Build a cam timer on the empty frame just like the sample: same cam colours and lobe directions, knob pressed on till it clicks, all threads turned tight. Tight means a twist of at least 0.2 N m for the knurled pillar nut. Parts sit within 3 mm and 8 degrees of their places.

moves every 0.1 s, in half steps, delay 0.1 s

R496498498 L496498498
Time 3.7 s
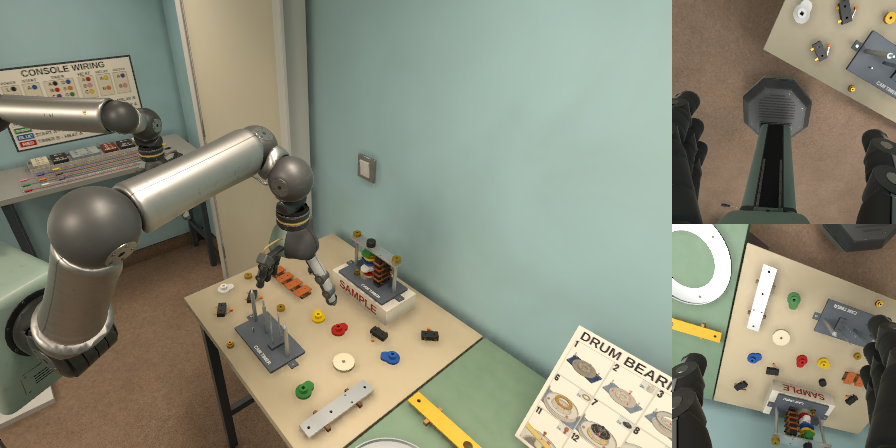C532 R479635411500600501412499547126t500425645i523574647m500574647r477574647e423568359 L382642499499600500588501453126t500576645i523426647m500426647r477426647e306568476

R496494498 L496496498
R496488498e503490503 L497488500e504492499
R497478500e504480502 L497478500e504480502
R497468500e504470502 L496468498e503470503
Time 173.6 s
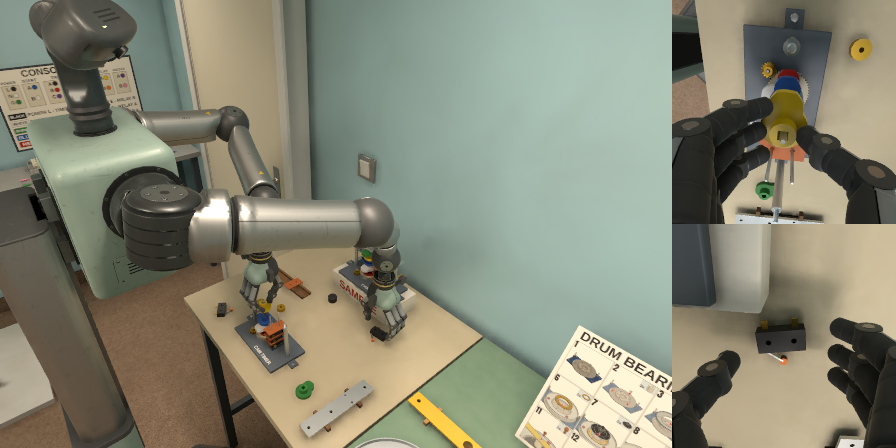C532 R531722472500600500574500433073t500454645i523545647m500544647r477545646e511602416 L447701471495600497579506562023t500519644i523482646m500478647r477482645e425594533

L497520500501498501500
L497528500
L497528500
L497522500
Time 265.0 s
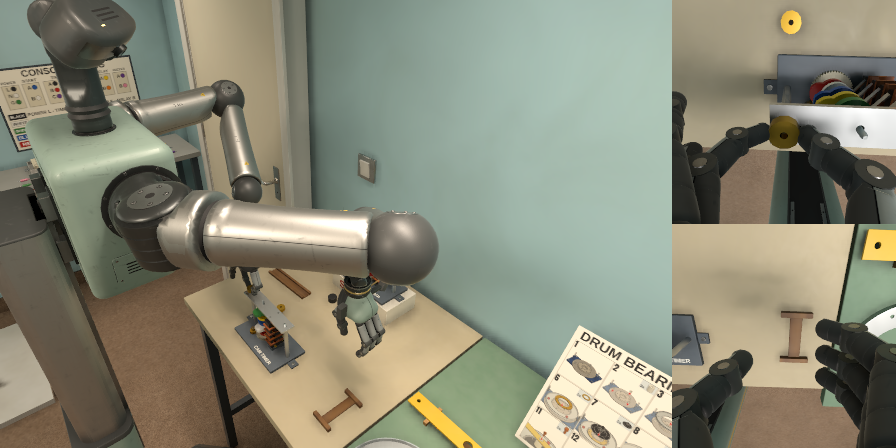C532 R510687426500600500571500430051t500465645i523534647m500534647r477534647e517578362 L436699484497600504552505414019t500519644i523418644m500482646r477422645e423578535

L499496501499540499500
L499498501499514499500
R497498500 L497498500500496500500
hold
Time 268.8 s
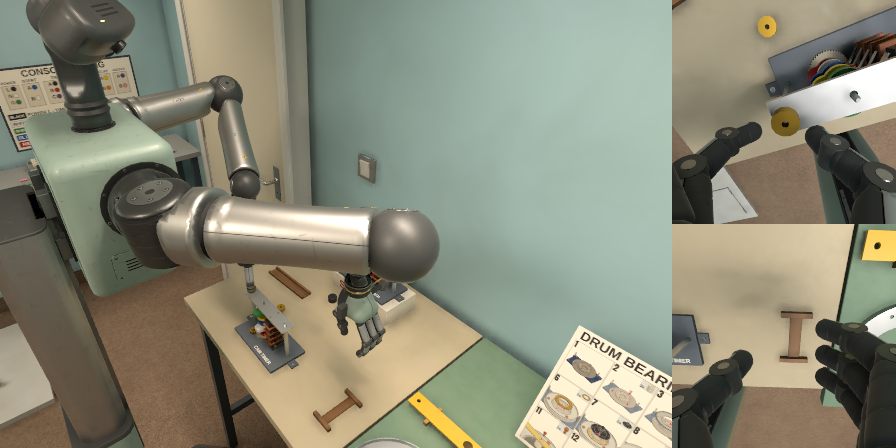C532 R510687426500600500571500430051t500465645i523534647m500534647r477534647e517577362 L436694484498600504522504402035t500527644i523397629m500474646r477399631e422575537

Rt500497501i500504501m500502500r500504501
Rt500488503i500516502m500512502r500516501
Rt500477503i500545497m500526502r500542498
Rt500467501i500551491m500534500r500557487
Rt500470498i500549482m500529498
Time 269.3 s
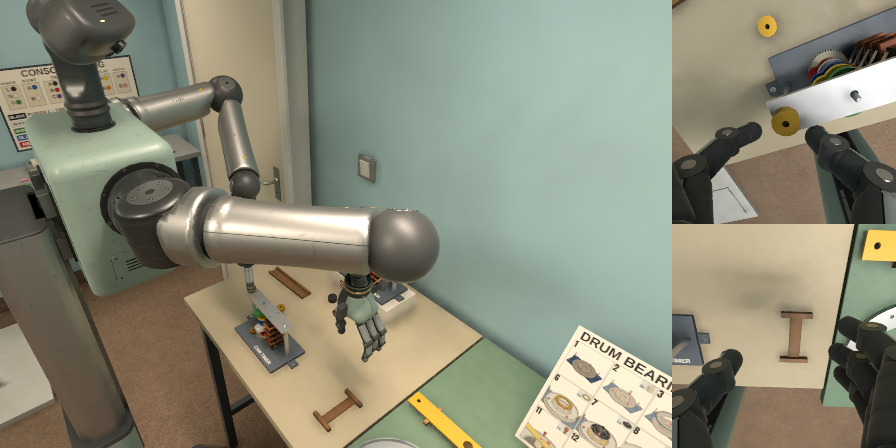C532 R510687426500600500571500430094t500446649i523572647m500557650r477572646e517577362 L436694484498600504522504402035t500527644i523397629m500474646r477399631e422575537

Rt500479496i500524488m500517497r500526487
Rt500489497i500513491r500515490
Ri500508494r500509493
hold
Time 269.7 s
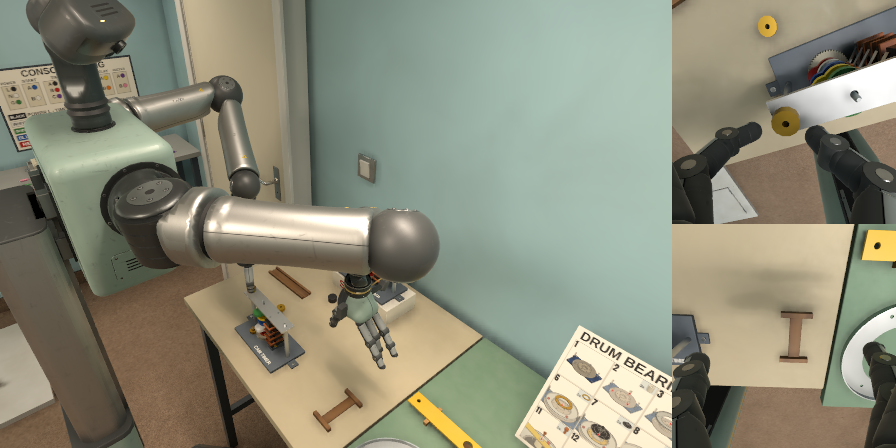C532 R510687426500600500571500430126t500425646i523599632m500574647r477601631e517577362 L436694484498600504522504402035t500527644i523397629m500474646r477399631e422575537

R490500509t500503500m500497500 L495494513500498500500t500505500m500496500
R476508527t500507500m500493500 L490484534499494499500t500508500m500493500
R460518551t500510500m500490500 L485480563499488499500t500510500m500491500
R447524570t500510499m500490499 L478482591499482499500e408496571
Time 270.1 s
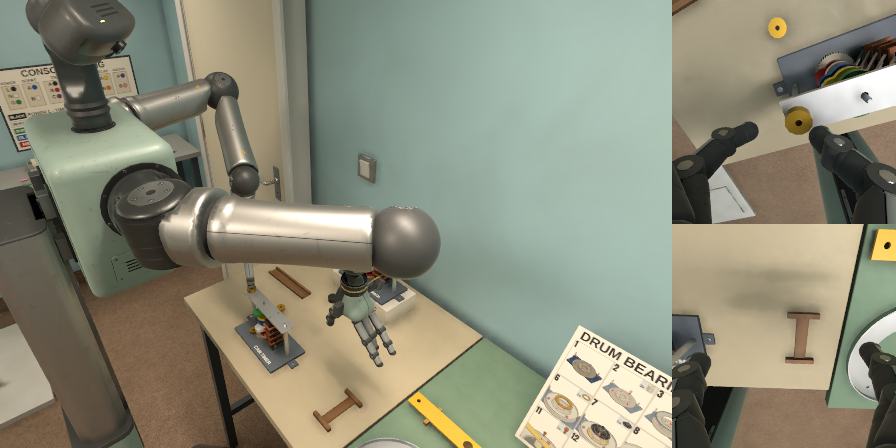C532 R506690431500600500571500430118t500431646i523602629m500567647r477603629e519579370 L435692491498600504526504404047t500533645i523397629m500468646r477399631e415572543

R437530582t500509499m500490499 L474484611499476499500e376518584
R431534588t500507499m500490499 L471488619496470498500e364520573
R428536590t500506500m500489500 L469488623497468497500e359522559
R430536589t500506500m500489500 L472488621499470499500e372516541
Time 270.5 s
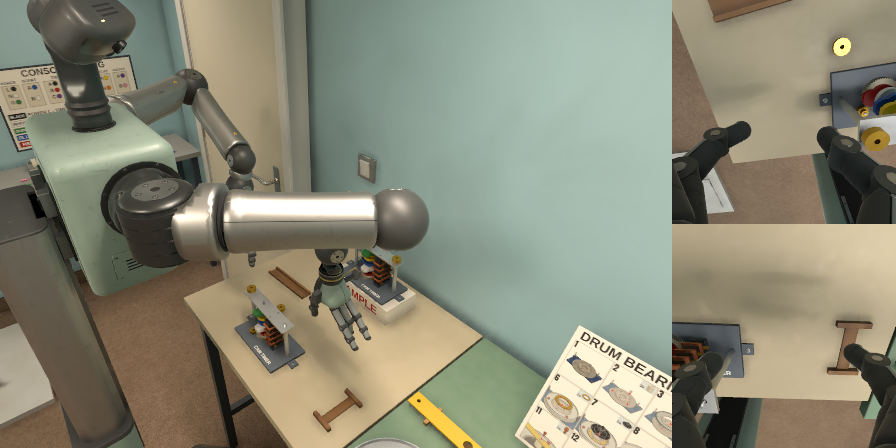C532 R491697451500600500571500430096t500440645i523602629m500554646r477603629e519585394 L430689517499600501546501411054t500537644i523397629m500465646r477399631e386576559

R431536588t500507500m500488501 L474490614499472499500e399504523
R434536588501500499500t500508499m500488500 L479494598499478499500e420498514
R434538588t500509500m500488500 L483496579501484499500e442512507
R433538589t500509500m500495500 L486502556501490499500e463518504
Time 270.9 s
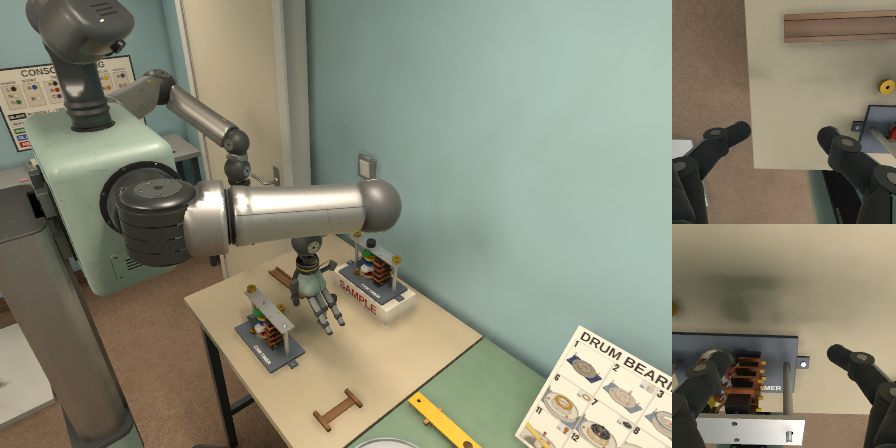C532 R476706471500600500571500430074t500448645i523602629m500540647r477603629e511594418 L425688539500600500560500420055t500537644i523397629m500465646r477399631e366577562

R431540588t500509500m500495500 L492504532500494500500e480510502
R435536586t500509500m500496500 L497500511e496504501
R439534578501498499500t500509500
R445532570t500509500
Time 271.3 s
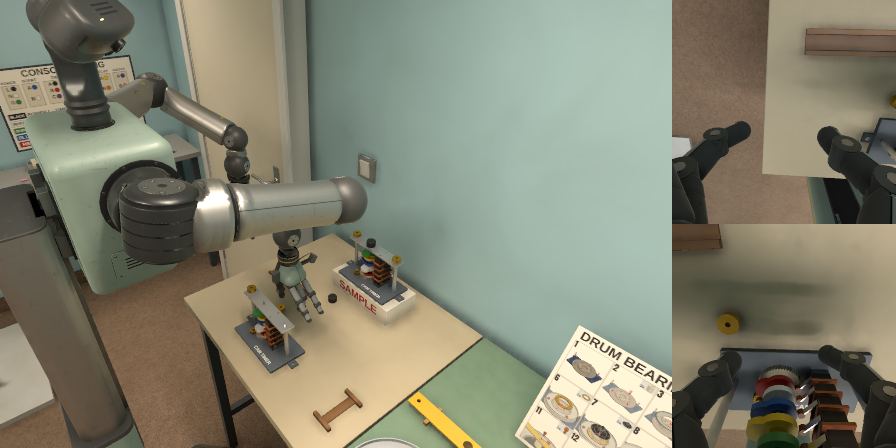C532 R462714490500600500571500430060t500458645i523602629m500535647r477603629e497602438 L424689544500600499563499422055t500537644i523397629m500465646r477399631e363579563

R458530552t500502499i500499500m500494499r500499500
R475530531t500501500i500500499m500499500r500500499
R488524514t500502500i500501499m500501500r500501499
Rt500503500
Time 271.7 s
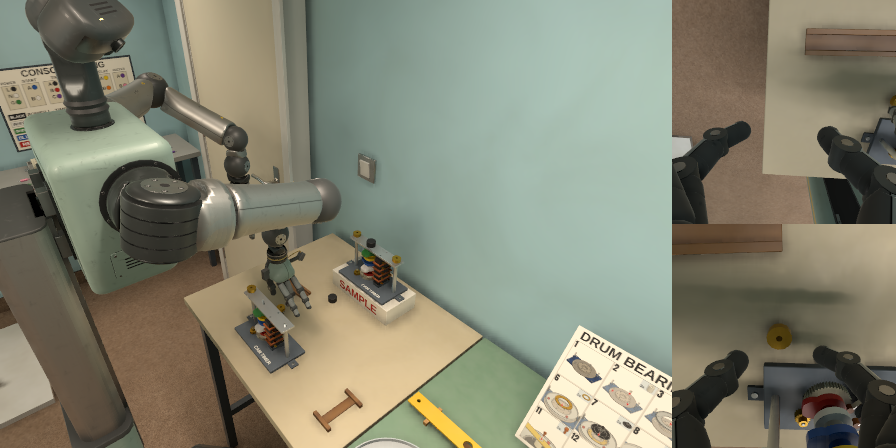C532 R455721499500600500571500430054t500461645i523602629m500533646r477602629e487608445 L424689544500600500563499422055t500537644i523397629m500465646r477399631e363579563

Ri500501500
R500498497
hold
hold
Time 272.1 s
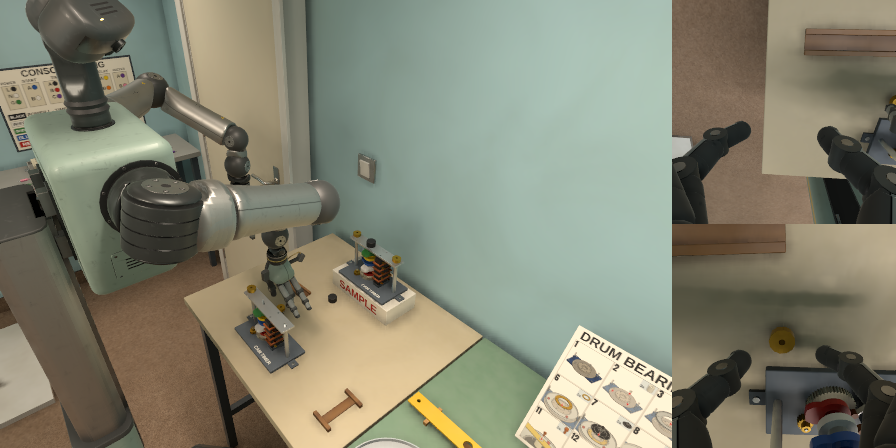C532 R455721499500600500572500430053t500464645i523603629m500534646r477603629e487608445 L424688543500600500562500422055t500537644i523397629m500465646r477399631e363579563

hold
R500500494 L502498496
hold
R502500496
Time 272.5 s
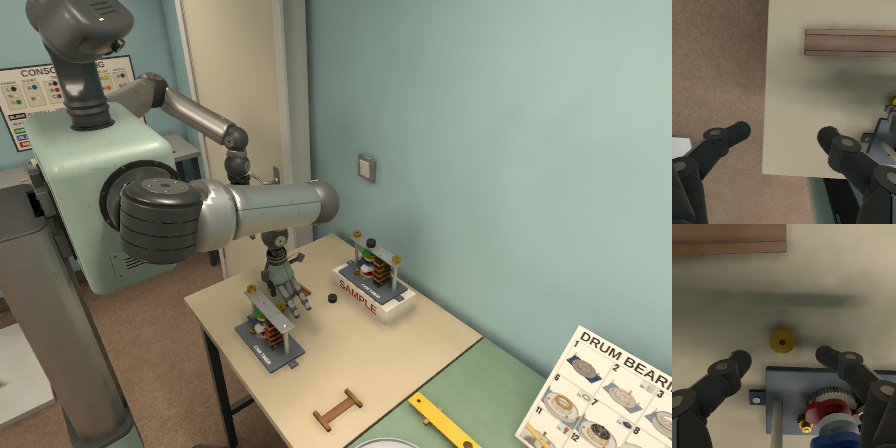C532 R455721499500600500572500430053t500464645i523603629m500534646r477603629e487608445 L424689543500600500563499422055t500537644i523397629m500465646r477399631e363579563

hold
hold
R497522497500502500500t500502500m500498500
R494542497t500505500m500495500
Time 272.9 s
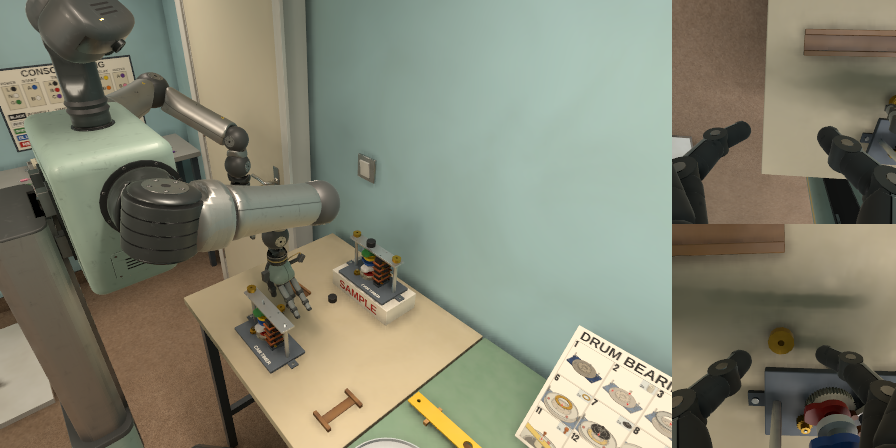C532 R455723499500600500571500430052t500464645i523603629m500534646r477603629e486609445 L424688543500600500562499422055t500537644i523397629m500465646r477399631e363579563

R496540496t500508500m500492500
R500524497t500511500m500489500
R500510497t500512500m500488500
Rt500512500m500489500
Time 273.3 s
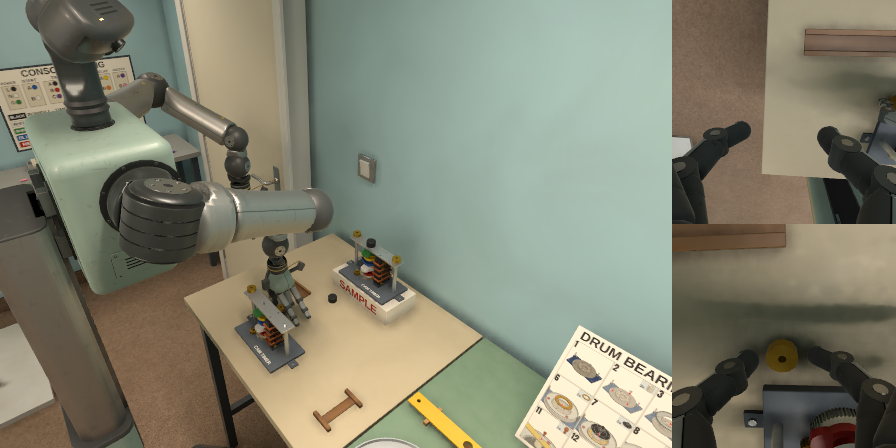C532 R455730499500600500571500429032t500474645i523603629m500523647r477603629e484613446 L424689543500600500563499422055t500537644i523397629m500465646r477399631e363579563

Rt500503499m500496499r500499501
Rt500506498i500497502m500491497r500495504
Rt500508497i500493506m500487495r500494505
Rr500494505
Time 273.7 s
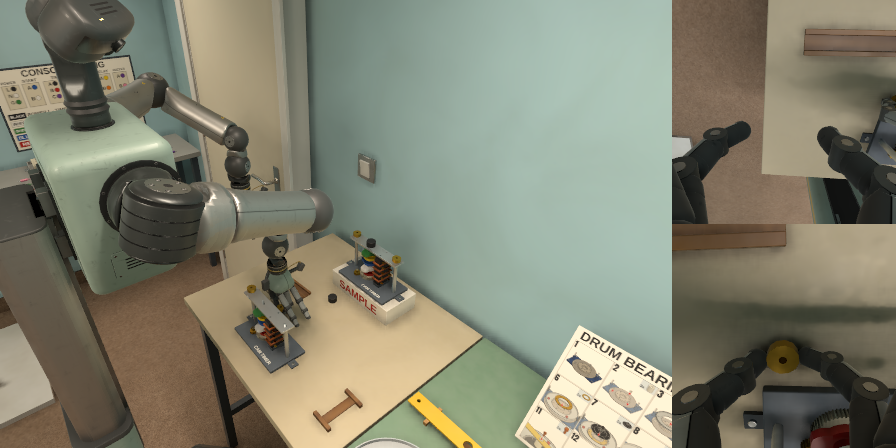C532 R455730499500600500571500429022t500478644i523600632m500518646r477599632e484613446 L424689543500600500562499422055t500537644i523397629m500465646r477399631e363579563

Rt500508498i500494505r500494505
Ri500494505r500494505
Ri500493505r500493505
Ri500493504r500493505
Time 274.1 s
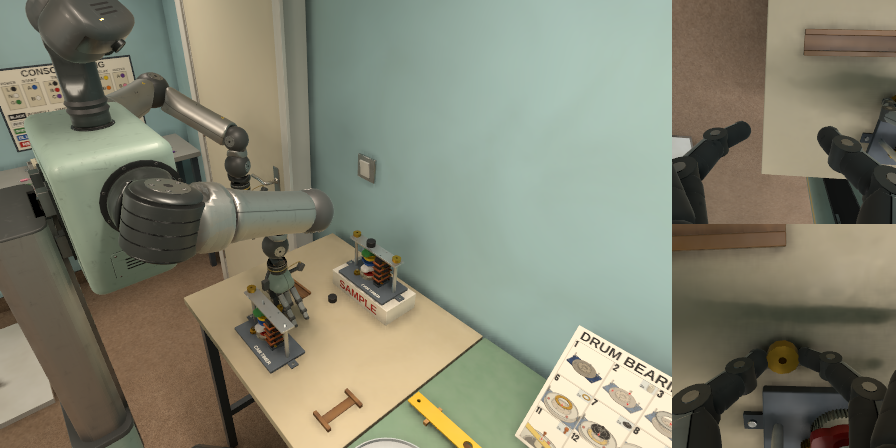C532 R455730499500600500571500429021t500479644i523594637m500518646r477594637e484613446 L424689543500600500562499422055t500537644i523397629m500465646r477399631e363579563

hold
Ri500495503r500495503
R499494499i500493504r500497502
R499472499
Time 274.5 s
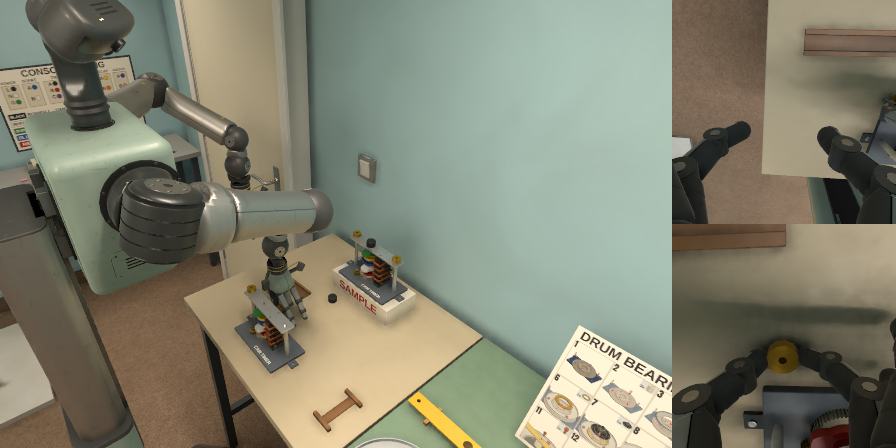C532 R455730499500600500571500429021t500479645i523585642m500518646r477586641e484613446 L424689543500600500563499422055t500537644i523397629m500465646r477399631e363579563

R500446497r500498501
R502420496i500497501r500499500
R500404494
R502406485500496500500i500498501r500498501
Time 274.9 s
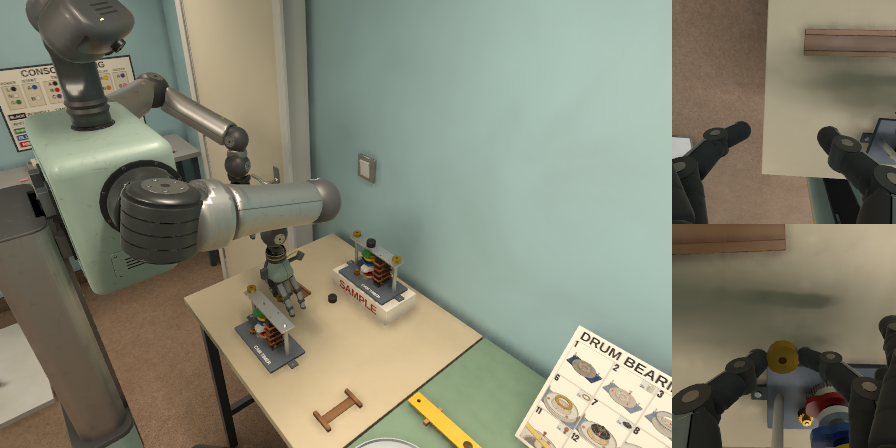C532 R455714498500600501571500430021t500479645i523580644m500518646r477585642e490604445 L424689543500600500563499422055t500537644i523397629m500465646r477399631e363579563

R505418471499488501500i500498501r500496502
R509442451499478501500
R513466434500468500500
R513480431500464500500
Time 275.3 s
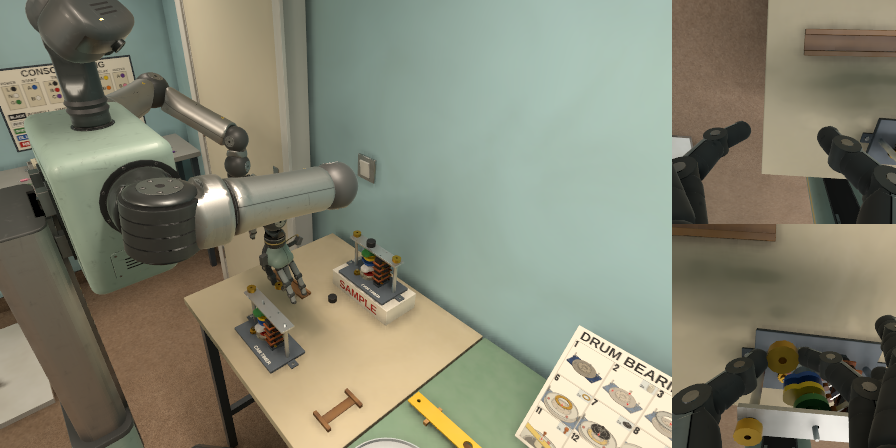C532 R457701489500600501581500442021t500479645i523578645m500518646r477581644e499594438 L424689543500600499563499422055t500537644i523397629m500465646r477399631e363579563

R511482435499464501500r500498501
R511482441499464501500
R510482442500464500500
R510482442500464500500
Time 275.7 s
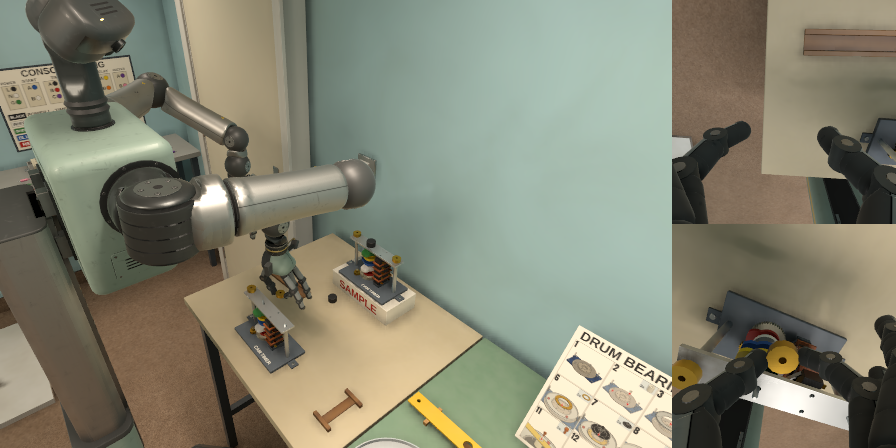C532 R459697476500600501594500466021t500479645i523578645m500518646r477580645e505589430 L424689543500600500563499422055t500537644i523397629m500465646r477399631e363579563

R510484442499464501500
R511484444499464501500
R511482441500466500500
R513480437500466500500
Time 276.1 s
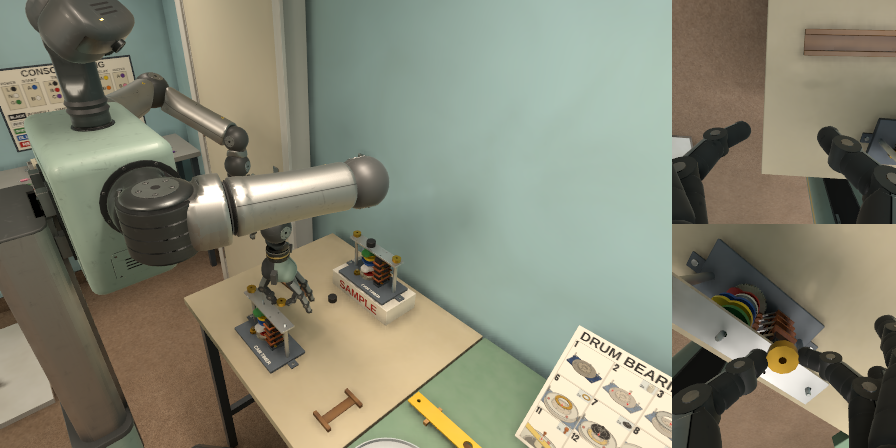C532 R462694464500600501600500493021t500479645i523578645m500518646r477580645e511584422 L424689543500600500563499422055t500537644i523397629m500465646r477399631e363579563

R511480433500466500500
R511486441500472500500
R508494455500482500500
R504498475
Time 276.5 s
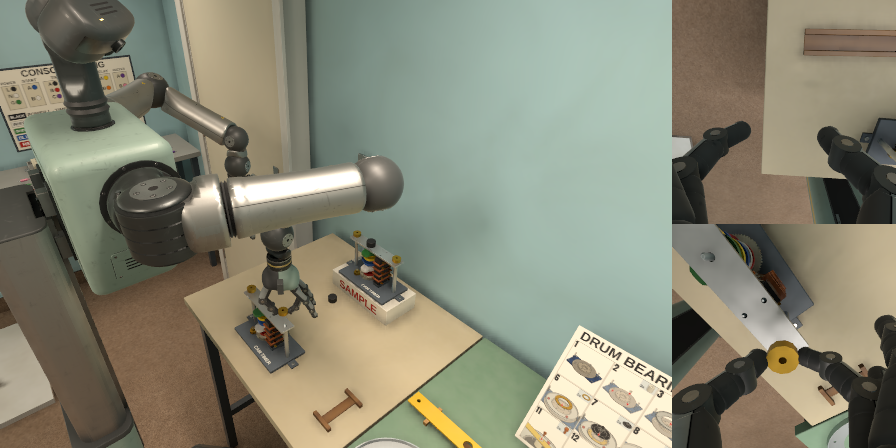C532 R464691452500600501599500514021t500479645i523578645m500518646r477580645e515581412 L424688543500600500563499422055t500537644i523397629m500465646r477399631e363579563

R500498492497498500500
L499498499
R500498500500500500500
Re500494500
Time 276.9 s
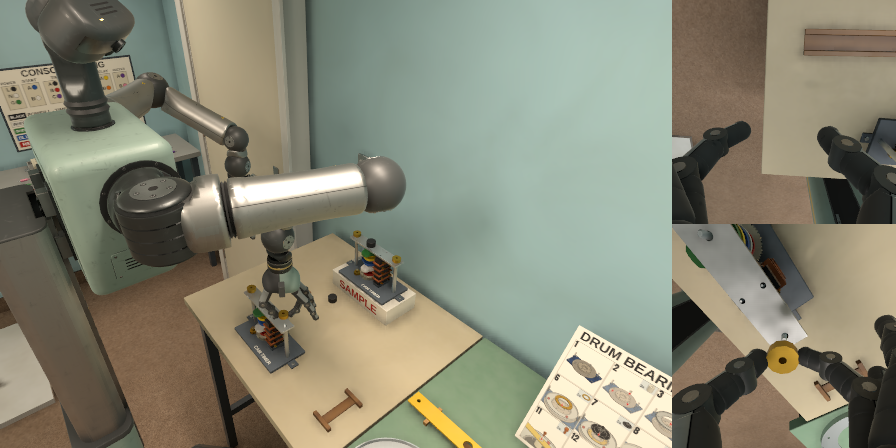C532 R465691451500600500599500515021t500479645i523578645m500518646r477580645e515581412 L424689543500600500562499422055t500537644i523397629m500465646r477399631e363579563

hold
hold
R499504496
R499510496501500499500
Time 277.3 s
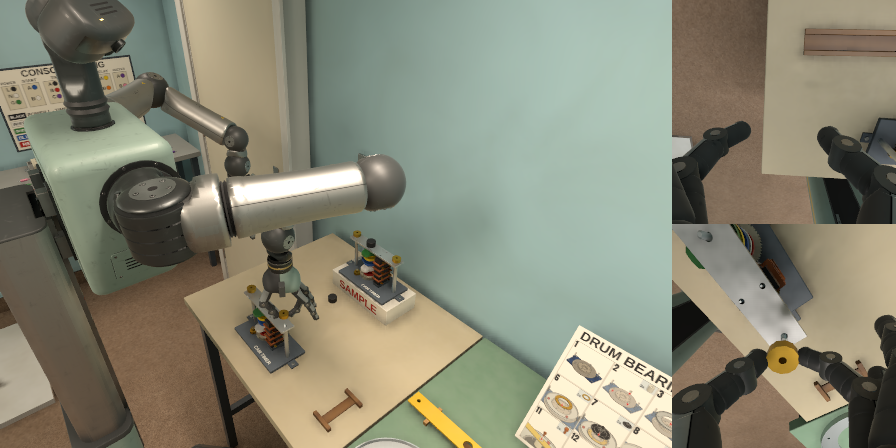C532 R465691451500600500599500515021t500479645i523578645m500518646r477580645e515580412 L424688543500600500562500422055t500537644i523397629m500465646r477399631e363579563

R500518497
R500522497
R500514497
hold
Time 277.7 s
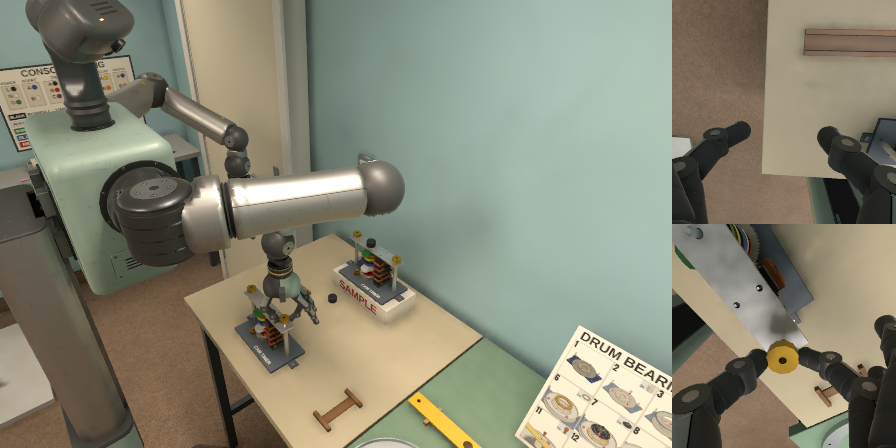C532 R465695451500600500599500515021t500479645i523578645m500518646r477580645e514584413 L424688543500600500563499422055t500537644i523397629m500465646r477399631e363579563

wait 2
R499500499
R499502499
R499504499501498501500
R500506497
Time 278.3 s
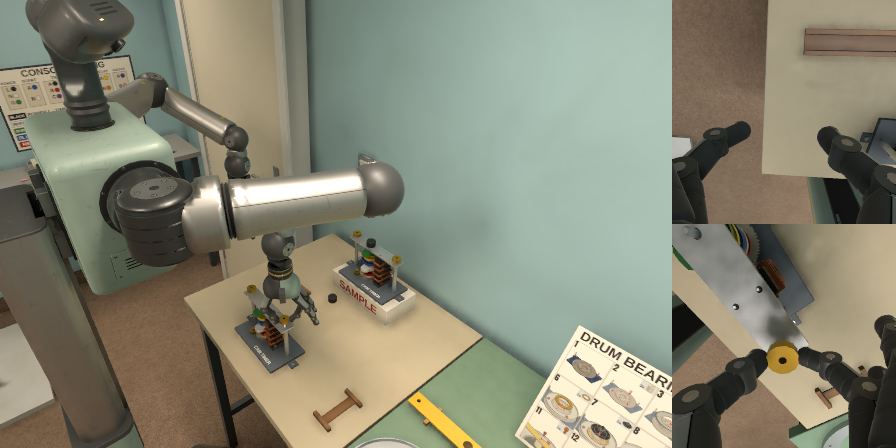C532 R465696451500600500599500515021t500479645i523578645m500518646r477580645e515584413 L424688543500600500562499422055t500537644i523397629m500465646r477399631e363579563

R500508497
R499508496
R497506497t500508497m500490497r500499500
hold
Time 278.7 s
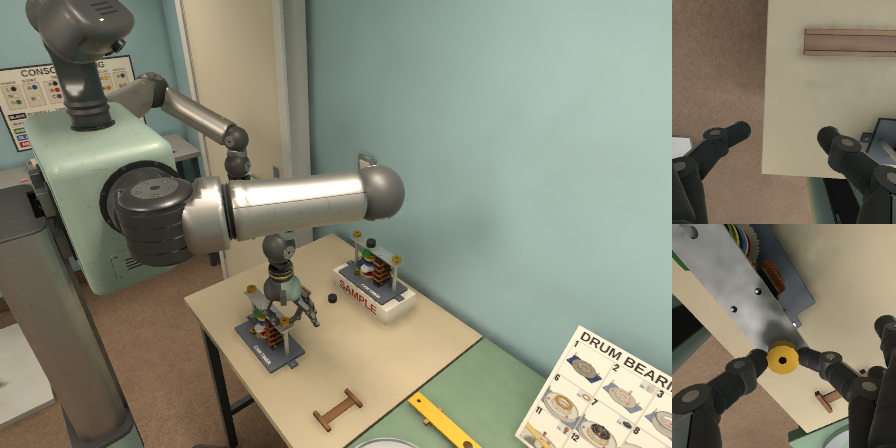C532 R465698451500600501599500516021t500479645i523578645m500518646r477580645e515585412 L424688543500600500563500422055t500537644i523397629m500465646r477399631e363579563

hold
R500500497500546500500t500509497m500487496r500499500
R500500497500594500500m500486495
R499500499500610500500t500510497
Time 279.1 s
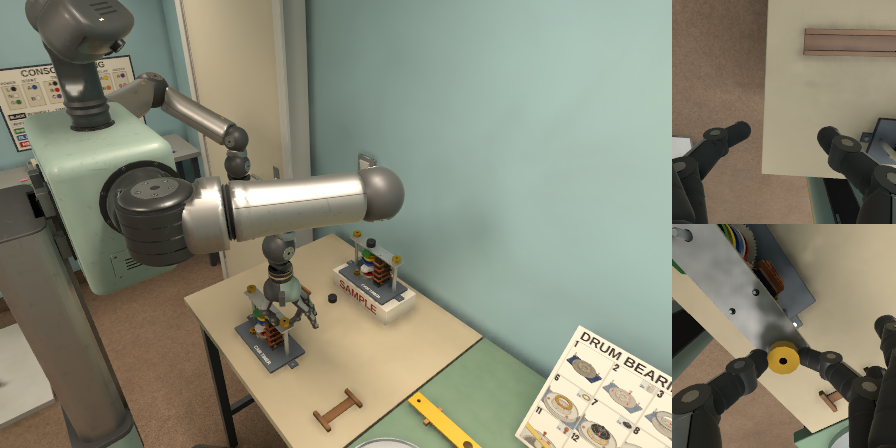C532 R465698451500600501600500502021t500479644i523578645m500518646r477578645e515586412 L424688543500600500562499422055t500537644i523397629m500465646r477399631e363579563

R499500499499608499500e500518497
R500500497499610499500
R499500499501612499500
R499500499501612499500e502514493
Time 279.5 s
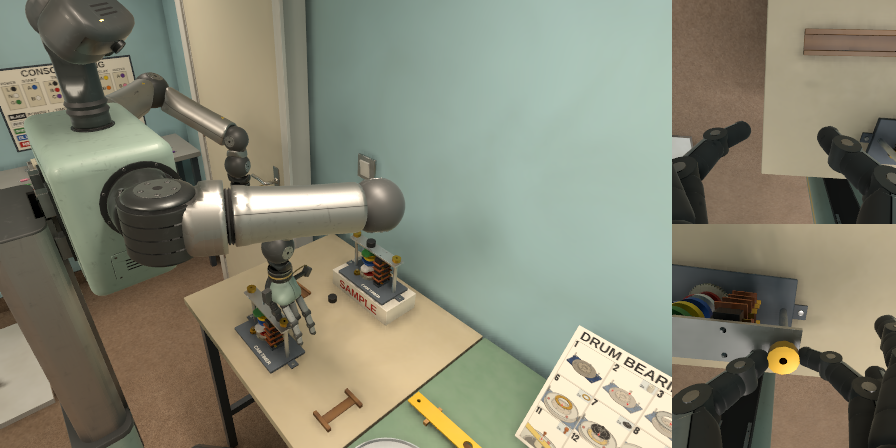C532 R465698451501600500561500421021t500479644i523578645m500518646r477577645e515592409 L424688543500600500562500422055t500537644i523397629m500465646r477399631e363579563

R500500497500610500500
R500500497500610500500
R499500499500610500500
R499500499500610500500
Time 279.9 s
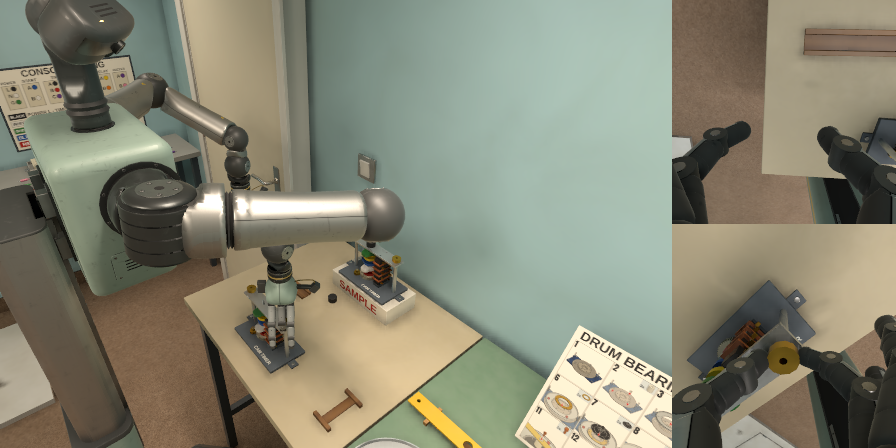C532 R465698451501600500481500402021t500479644i523578645m500518646r477577645e515596408 L424688543500600500562499422055t500537644i523397629m500465646r477399631e363579563

R499500499500610500500e499502501
R499500499500610500500e498486510
R499500499499610499500
R499500499500610500500
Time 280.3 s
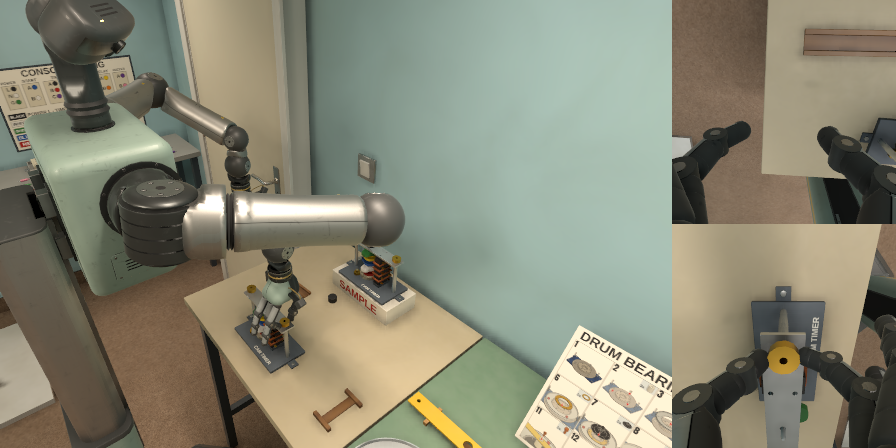C532 R464698451500600499415500448021t500479644i523578645m500518646r477577645e515596408 L424688543500600500563499422055t500537644i523397629m500465646r477399631e363579563

R499500499500612500500e501498499
R500500497500610500500e500488506
R499500499500612500500
R499500499500610500500
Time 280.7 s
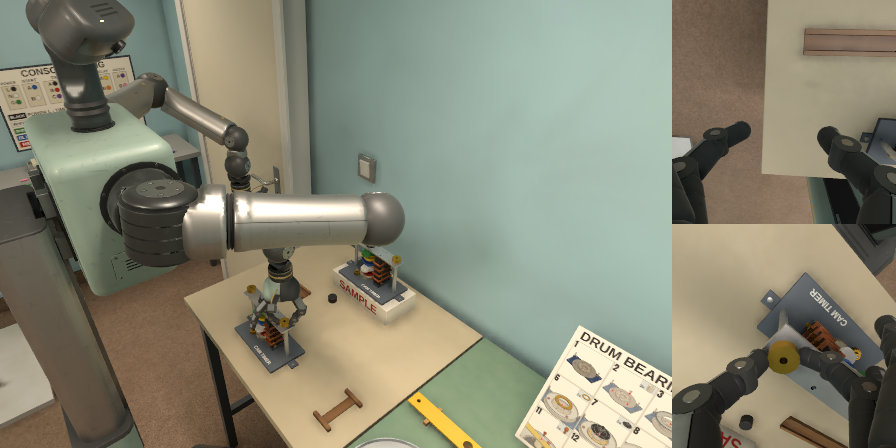C532 R464698451500600499404500528021t500479644i523578645m500518646r477577645e515596407 L424688543500600500562500422055t500537644i523397629m500465646r477399631e363579563

R499500499500610500500e500502497
R499500499500610500500e500492503
R499500499500610500500
R500500497500612500500e500512489
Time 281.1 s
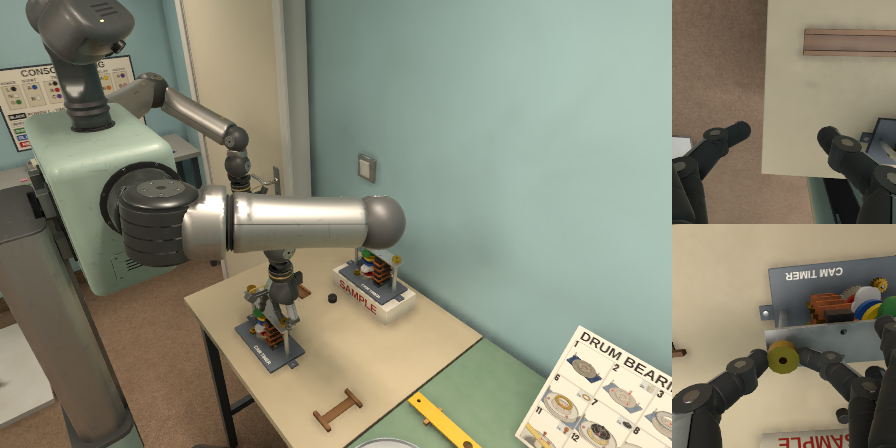C532 R465698451499600500457500590021t500479644i523578645m500518646r477577645e515597406 L424688543500600500563500422055t500537644i523397629m500465646r477399631e363579563

R500500497500610500500
R499500499500610500500
R499500499500602500500e499514493
R500500497500564500500
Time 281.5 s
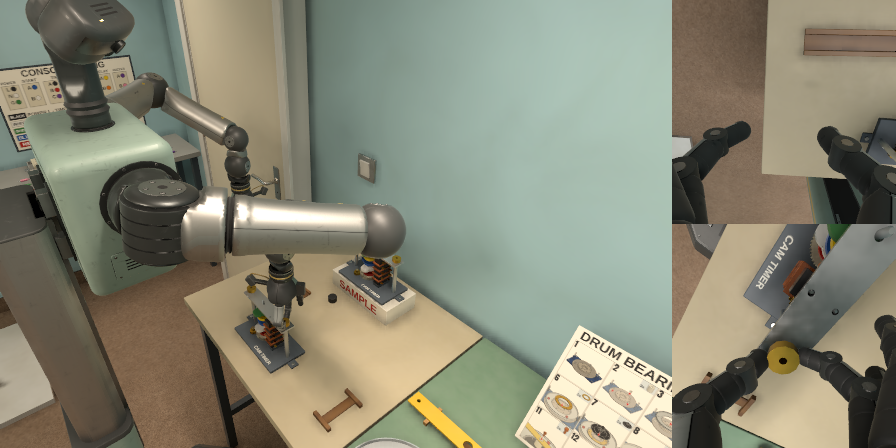C532 R465698451499600500538500593021t500479644i523578645m500518646r477577645e515600404 L424688543500600500562500422055t500537644i523397629m500465646r477399631e363579563

hold
R499500499
hold
Rt500507498m500489497
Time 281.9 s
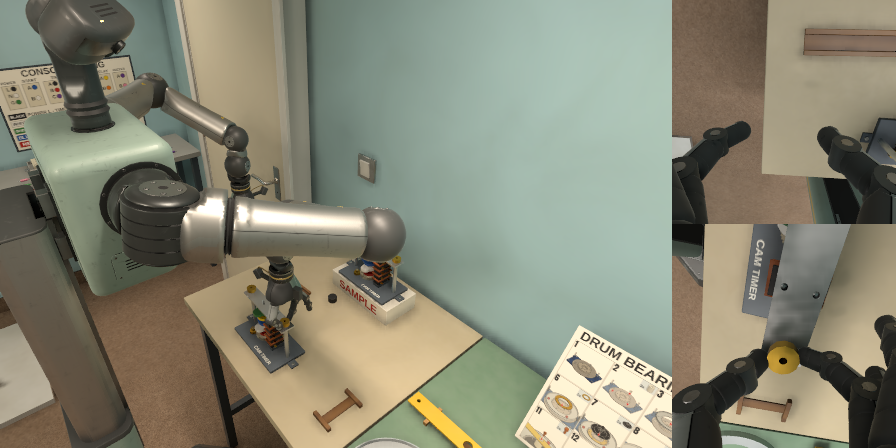C532 R465698451499600501554500584021t500479644i523578645m500518646r477577645e515601404 L424688543500600500562499422055t500537644i523397629m500465646r477399631e363579563

Rt500502499m500496499e498492507
R499500499500496500500t500499500m500501500
R499500499500492500500e501482510
R499500499500482500500m500501500e499480514
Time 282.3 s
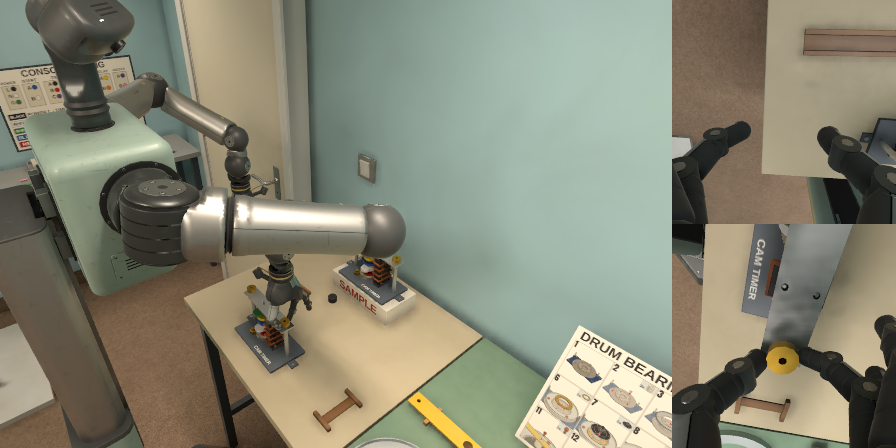C532 R465698451499600500552500586024t500478645i523578645m500519646r477577645e515598405 L424688543500600500563500422055t500537644i523397629m500465646r477399631e363579563

R499500499501446499500t500499500m500501500
R499500499500406500500t500497500m500503500
R500498497500388500500t500497500e501476513
R500498497500386500500t500497500
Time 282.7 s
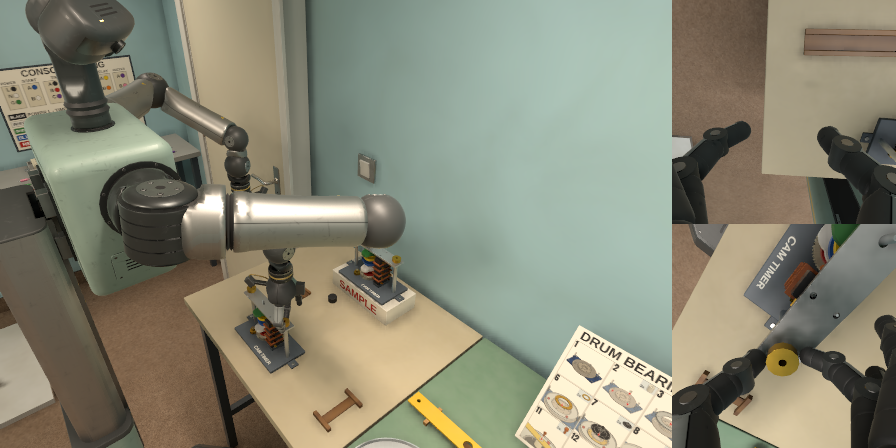C532 R465698451499600500493500600029t500475645i523578645m500522646r477577645e515594408 L424688543500600500563499422055t500537644i523397629m500465646r477399631e363579563

R497498497500386500500t500499500i500508496m500502500r500508496
R497498497501384501500i500514492m500502500r500514492
R499500496501382501500i500516491r500514492
R500500497500384500500i500513491r500513492
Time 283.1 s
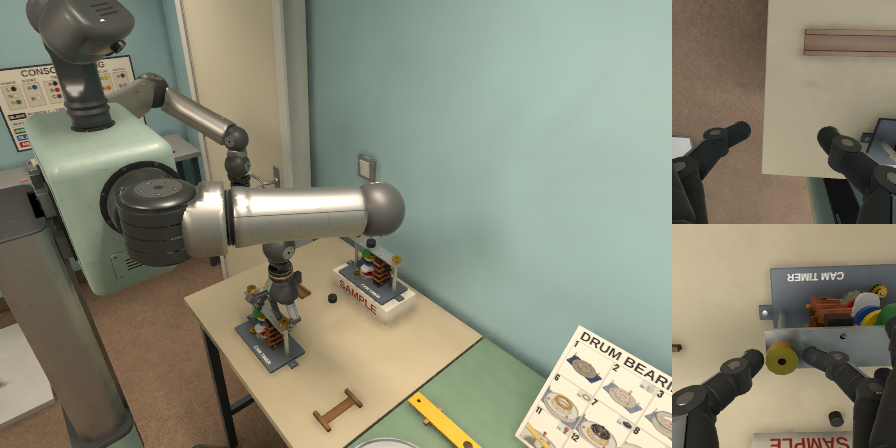C532 R464698451499600500419499559032t500474645i523590639m500524646r477589639e515591410 L424688543500600500562499422055t500537644i523397629m500465646r477399631e363579563

R500498497500384500500i500511491r500510494
R499498496500384500500i500505496r500508494
R499498496500384500500i500508493r500506495e496476517
R499500496500384500500
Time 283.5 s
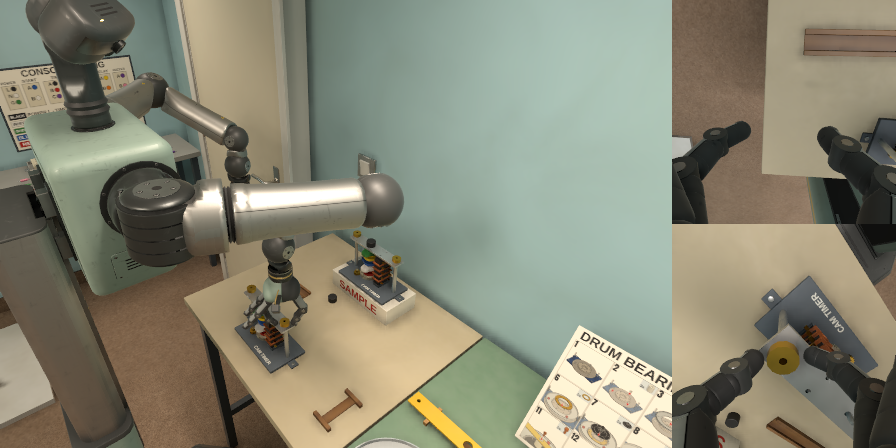C532 R464698451500600499403500475032t500474645i523598633m500524646r477598633e514587413 L424688543500600500563500422055t500537644i523397629m500465646r477399631e363579563

R499500499501384501500i500504496
R500498497501386501500i500503497e495478513 Le506500500
R502498496500386500500i500503497r500504496
R500498497500384500500i500503498
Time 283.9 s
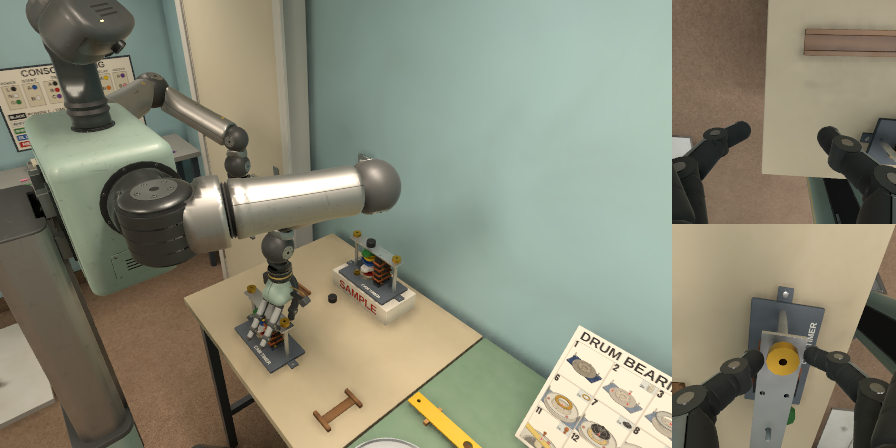C532 R465698451501600499457499410032t500474645i523600632m500524646r477599633e513582417 L424688543500600500562499422055t500537644i523397629m500465646r477399631e363579563

R497498497501384501500
R497498497501384501500e505506490
R500500497500382500500
R502500496500384500500i500501499e502500496
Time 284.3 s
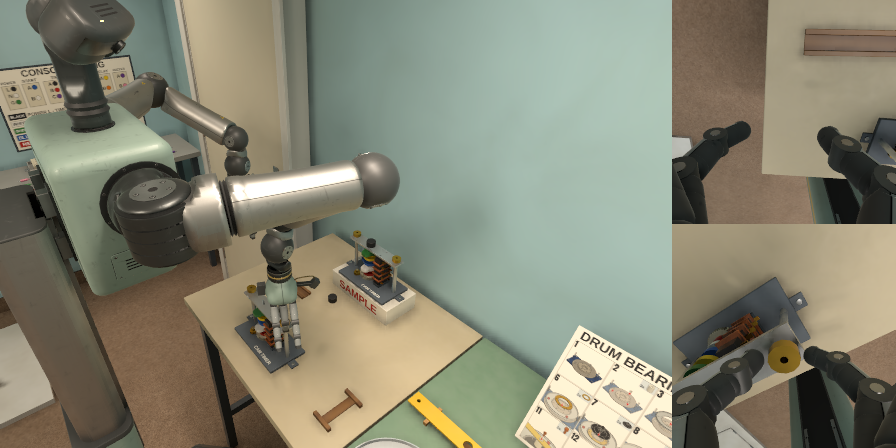C532 R464698451501600500543499410032t500474645i523602630m500524646r477598633e513582417 L424688543500600500562499422055t500537644i523397629m500465646r477399631e363579563

R501498499501384501500r500504496e505508487 Le506500500
R500500497501386501500
R500500497503386500500e503496497
R499498499501384499500e502502496
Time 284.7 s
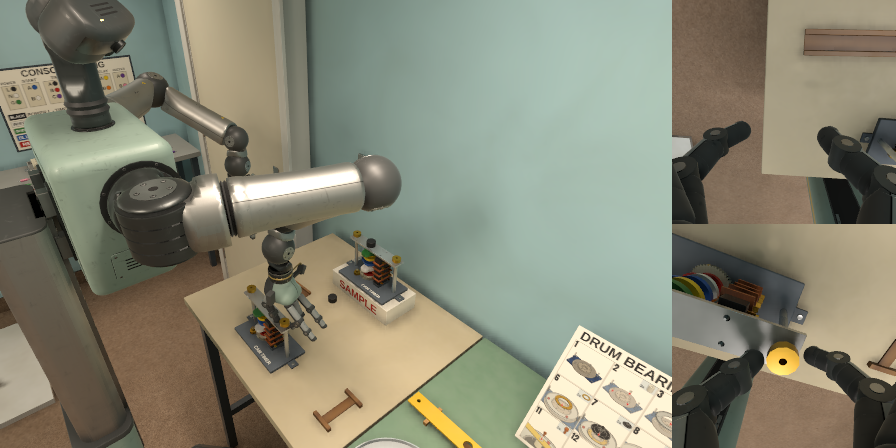C532 R465698451500600501597500475032t500474645i523603629m500524646r477598633e513582416 L424689543500600500562500422055t500537644i523397629m500465646r477399631e363579563

R499498499500384500500r500504496
R500498497500392500500
R500500497500434500500
R499500499500476500500
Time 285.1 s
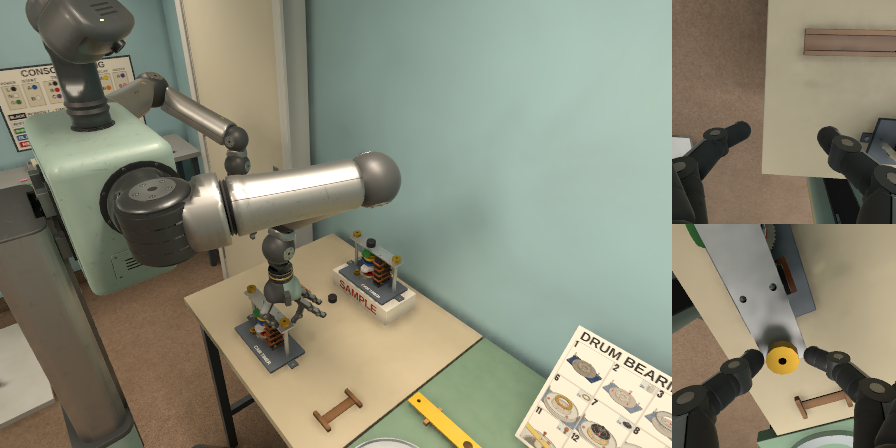C532 R465698451500600501589500545032t500474645i523603629m500524646r477598633e513580417 L424688543500600500563499422055t500537644i523397629m500465646r477399631e363579563

Rr500504496
hold
Rt500501500m500499500r500505496
R499496496500504500500t500505500m500496500
R499494496
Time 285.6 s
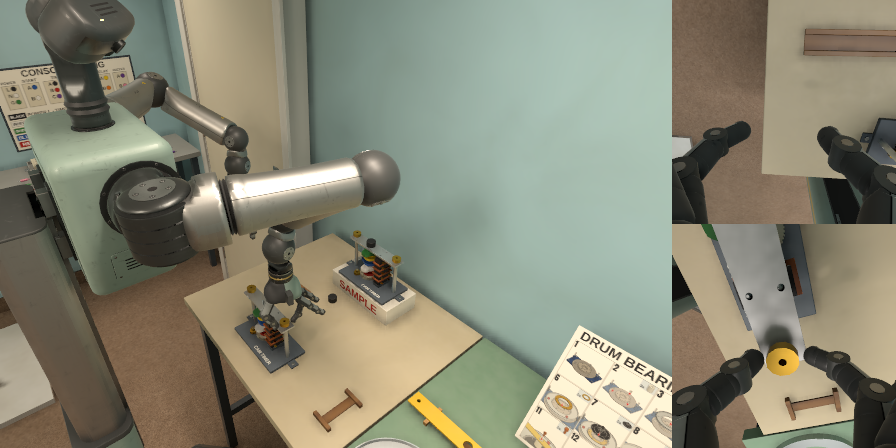C532 R465698451500600501588500547032t500475645i523603629m500524646r477599633e513580417 L424688543500600500562499422055t500537644i523397629m500465646r477399631e363579563

R500494497500506500500t500505500m500496500
R500496497499506501500t500505500m500496500
R500496497501510501500t500499500m500496500
R501498499501520501500t500502499m500498499
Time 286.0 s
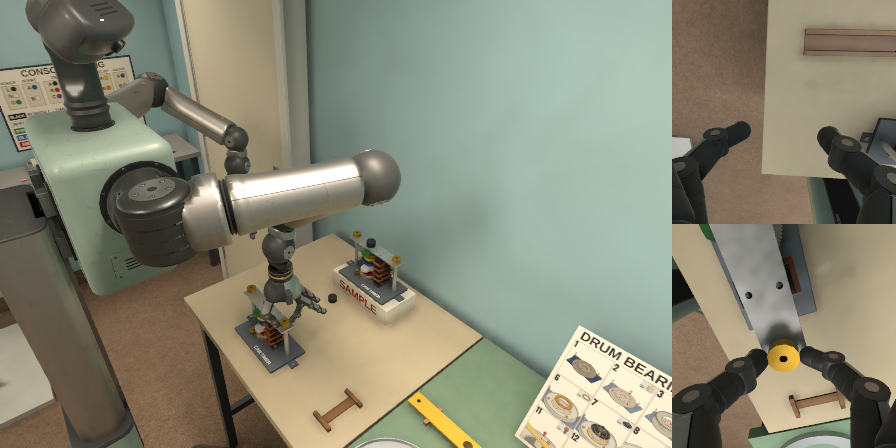C532 R465697451500600500590500543024t500478645i523603629m500520647r477602630e513580416 L424688543500600500563499422055t500537644i523397629m500465646r477399631e363579563

R500498497500556500500t500506498i500497503m500492497r500499501
R500498497499594499500t500511496i500494505m500487495r500496504
R499500499500610500500t500513496i500494505m500486495r500493506
R499498499500614500500i500494505m500486495r500492506e506518486
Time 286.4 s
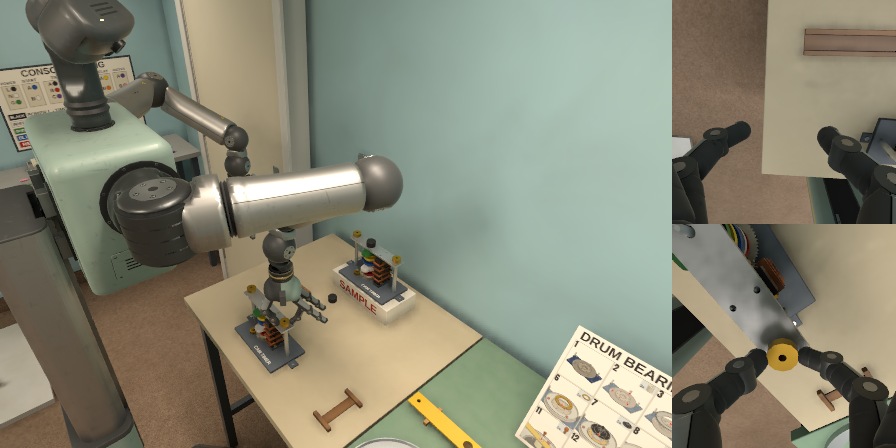C532 R465697451500600500600500493022t500478645i523599632m500518646r477599632e514584413 L424688543500600500563499422055t500537644i523397629m500465646r477399631e363579563

R500498497500614500500i500494505r500493505
R500498497499614499500i500494505r500494504
R500498497499616499500i500493505r500493504
R500500497501614499500r500493504e500518492
